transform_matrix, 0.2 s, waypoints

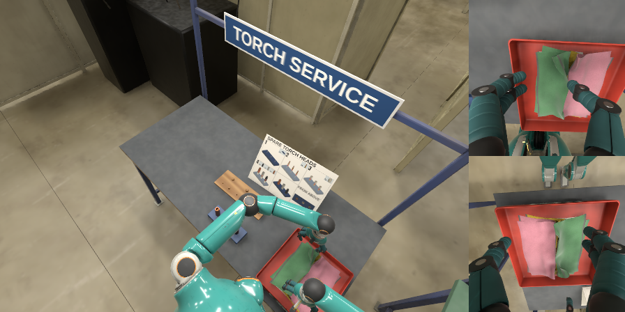R 274 -126 1005, 0 0 -100, 1 100 0, 115, tips 0 -67 146, 12 65 147, -12 66 147. L 494 -31 990, -1 0 -100, -1 -100 0, 65, tips 0 42 145, 12 -40 146, -12 -40 147. Base. Camera 5 -29 2166, 41 41 -82, 70 -71 0
right matrix: -1.000 0.008 0.002 0.274 0.008 1.000 0.005 -0.126 -0.002 0.005 -1.000 1.005; gripper: 0.115; thumb: 0.000 -0.067 0.146; index: 0.012 0.065 0.147; middle: -0.012 0.066 0.147
left matrix: 1.000 -0.010 -0.007 0.494 -0.010 -1.000 0.002 -0.031 -0.007 -0.002 -1.000 0.990; gripper: 0.065; thumb: 0.000 0.042 0.145; index: 0.012 -0.040 0.146; middle: -0.012 -0.040 0.147
base: 0.000 0.000 0.000

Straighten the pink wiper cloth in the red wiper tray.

left matrix: 1.000 -0.010 -0.008 0.494 -0.010 -1.000 -0.002 -0.031 -0.008 0.002 -1.000 0.993; index: 0.012 -0.041 0.146
